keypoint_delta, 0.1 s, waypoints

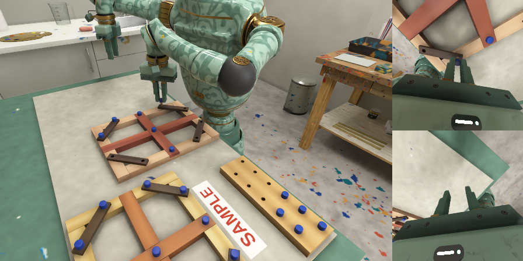R -339 314 940, -1 100 0, 18 0 98, 36. L -118 384 701, -1 100 0, -99 -1 17, 13. Base. Camera 454, 1 60 80, 100 -1 0

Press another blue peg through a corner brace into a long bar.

R500500500502501501501501501 L499504501515500496489499501 B500500500
